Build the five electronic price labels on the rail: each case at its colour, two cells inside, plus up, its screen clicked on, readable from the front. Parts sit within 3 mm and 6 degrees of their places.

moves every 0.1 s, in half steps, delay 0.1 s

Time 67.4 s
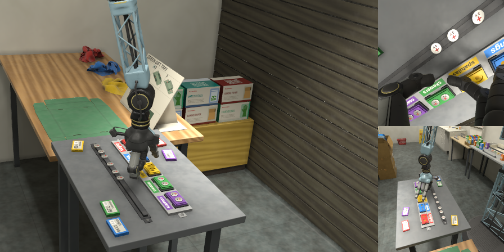C523 R478702610501600504517496598025t500475658i530621660m500523660r470622660e442524603

R433510499500482502500i500504496r500502498e498494500
R458514498i500503497
R478514500i500503497r500503497
R492508500
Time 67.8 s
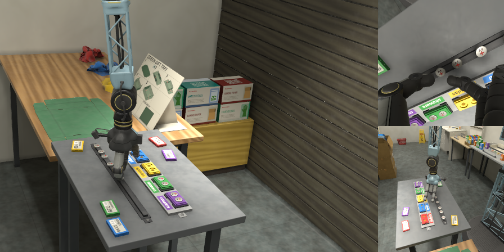C523 R466704610501600503508497600024t500475658i530620661m500523660r470622659e441522602

R498504500500500500500i500503497
Ri500503497
Ri500503497
R500502500i500506494
R500512500
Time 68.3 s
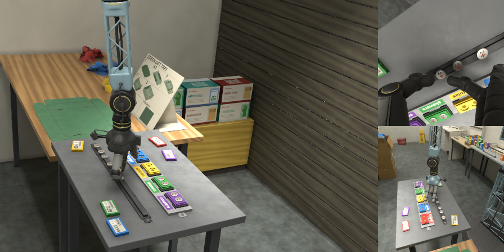C523 R465705610501600503508497600024t500475658i530617663m500523660r470622659e441523602

R498522502t500502500m500499500r500502498
R498520502t500505500m500495500
R500510500t500505500
Rt500504500m500495500
